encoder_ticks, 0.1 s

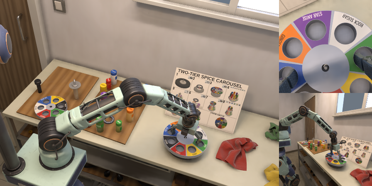R joints 54 59 2 71 13 41 -55, 471 -503 70, 24 -3 -97, -13 -99 0, 125. Torso joints 408. Base. Camera -556 -506 1302, 70 19 -68, 32 -94 6
2662,2720,2069,2851,2197,2514,1426,125,408,0,0,2048

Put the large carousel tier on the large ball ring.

2663,2730,2070,2851,2197,2504,1424,115,408,0,0,2048
